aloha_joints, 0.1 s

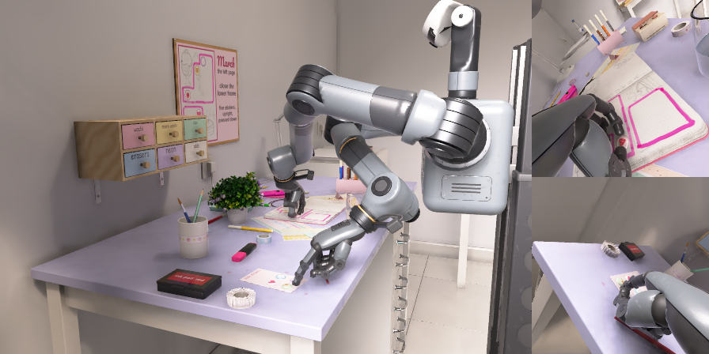R joints 99 -8 -97 101 46 -85 124, 311 289 4, 11 3 -99, 96 27 11, 0, tips 35 77 95, 30 110 121, 6 40 65, -13 38 59. L joints 108 21 -108 88 135 -23 -30, 497 -179 8, 0 0 -100, 0 100 0, 5, tips 17 -29 107, 25 -60 109, 6 -43 73, -13 -40 65. Torso joints 496. Base. Camera 156 1147 376, 31 -94 -17, -95 -31 -2
[1.894, 0.367, -1.890, 1.536, 2.354, -0.398, -0.530, 0.06, 0.017, -0.029, 0.107, 0.025, -0.060, 0.109, 0.006, -0.043, 0.073, -0.013, -0.040, 0.065, 1.725, -0.145, -1.694, 1.755, 0.797, -1.492, 2.160, 0.00, 0.035, 0.077, 0.095, 0.030, 0.110, 0.121, 0.006, 0.040, 0.065, -0.013, 0.038, 0.059, 0.496, 0.000, 0.000, 0.000]

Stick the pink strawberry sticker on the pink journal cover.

[1.891, 0.363, -1.893, 1.534, 2.352, -0.394, -0.530, 0.04, 0.018, -0.031, 0.107, 0.025, -0.058, 0.108, 0.006, -0.043, 0.073, -0.013, -0.040, 0.065, 1.719, -0.144, -1.692, 1.749, 0.812, -1.481, 2.146, 0.00, 0.035, 0.077, 0.095, 0.030, 0.104, 0.123, 0.006, 0.040, 0.065, -0.013, 0.038, 0.059, 0.496, 0.000, 0.000, 0.000]
